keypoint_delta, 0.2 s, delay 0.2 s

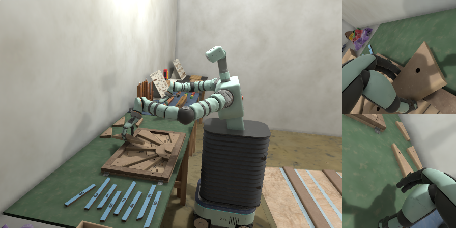R -46 573 1764, 0 100 1, -89 0 -46, 64, tips 12 1 104, 18 78 105, 3 78 105. L -221 572 1249, 0 100 0, 53 0 85, 49, tips 13 -8 104, 18 -71 105, 3 -69 105. Base. Camera 638, 1 32 95, 100 -4 0

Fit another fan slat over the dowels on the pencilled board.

R500500500496500498504500502t500500500i500501500m500501500 L532502439469500495532501504t501485498i500511499m500504499 B500500500
